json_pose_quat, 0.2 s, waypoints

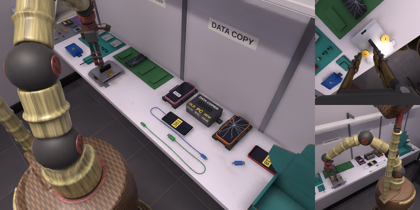R 450 475 985, -1 -1 -100, -62 -78 1, 39. Camera 9 -447 1723, 43 49 -75, 71 -70 -5
{"arm": {"position": [0.450, 0.475, 0.985], "rotation": [0.007, 0.944, -0.329, -0.002], "gripper": 0.039}}

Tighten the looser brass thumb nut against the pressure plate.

{"arm": {"position": [0.450, 0.483, 0.970], "rotation": [0.003, 0.965, -0.261, -0.003]}}
